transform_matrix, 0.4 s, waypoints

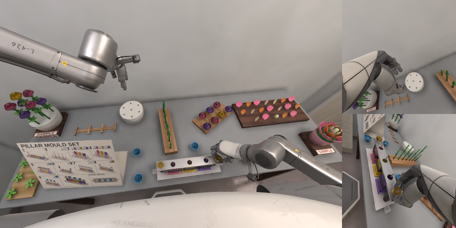R 306 -262 114, 0 1 -100, 68 73 0, 22, tips 15 32 134, 26 69 135, 8 70 135, -11 47 60. L 583 137 383, 0 0 -100, -98 -17 0, 40, tips 14 -23 134, 25 -79 136, 6 -79 135, -11 -43 71. Base. Head -6 55. Camera 125 -11 785, 56 -6 -82, -11 -99 0
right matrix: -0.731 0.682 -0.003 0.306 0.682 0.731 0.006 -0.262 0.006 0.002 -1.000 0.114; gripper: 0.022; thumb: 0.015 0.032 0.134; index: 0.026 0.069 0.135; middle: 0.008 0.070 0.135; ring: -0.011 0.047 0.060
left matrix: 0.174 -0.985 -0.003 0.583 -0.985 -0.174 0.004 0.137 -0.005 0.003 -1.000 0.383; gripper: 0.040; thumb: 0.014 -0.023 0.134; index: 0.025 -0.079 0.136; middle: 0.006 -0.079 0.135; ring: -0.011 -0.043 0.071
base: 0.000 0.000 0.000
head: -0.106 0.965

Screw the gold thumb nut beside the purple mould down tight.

right matrix: -0.705 0.709 0.002 0.306 0.709 0.705 -0.003 -0.261 -0.004 -0.001 -1.000 0.113; gripper: 0.007; thumb: 0.018 0.057 0.125; index: 0.024 0.058 0.131; middle: 0.007 0.057 0.129
left matrix: 0.175 -0.985 -0.003 0.584 -0.985 -0.175 0.002 0.139 -0.003 0.003 -1.000 0.382
